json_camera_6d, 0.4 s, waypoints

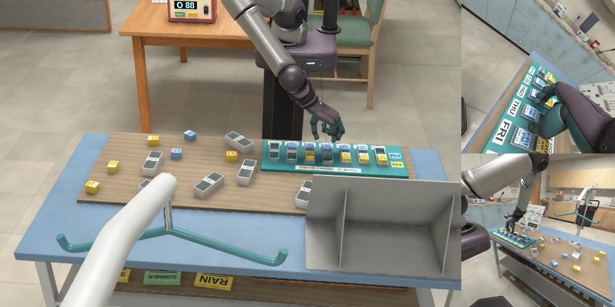R 301 -54 1815, 2 83 56, 99 8 -15, 38, tips 15 20 124, 24 74 126, 7 73 125, -10 40 62, -22 39 55. Base. Camera 1037, 0 -83 -55
{"arm": {"position": [0.301, -0.054, 1.815], "rotation": [0.168, -0.557, 0.813, 0.986, 0.077, -0.150], "gripper": 0.038, "thumb": [0.015, 0.020, 0.124], "index": [0.024, 0.074, 0.126], "middle": [0.007, 0.073, 0.125], "ring": [-0.010, 0.040, 0.062], "little": [-0.022, 0.039, 0.055]}, "base": [0.000, 0.000, 0.000]}

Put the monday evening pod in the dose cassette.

{"arm": {"position": [0.207, -0.078, 1.824], "rotation": [0.581, -0.464, 0.669, 0.814, 0.305, -0.495], "gripper": 0.039, "thumb": [0.015, 0.019, 0.124], "index": [0.024, 0.074, 0.126], "middle": [0.007, 0.073, 0.125], "ring": [-0.010, 0.039, 0.064], "little": [-0.021, 0.039, 0.059]}, "base": [0.000, 0.000, 0.000]}
